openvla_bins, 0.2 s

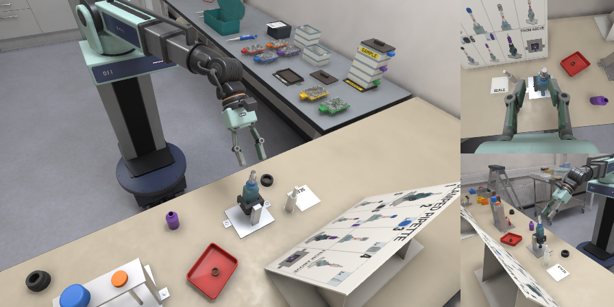R 55 10 645, 30 95 3, -90 30 -31, 44. Base. Camera 681, 3 -69 -72

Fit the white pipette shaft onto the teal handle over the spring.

151 132 149 125 127 124 138 128 128 128
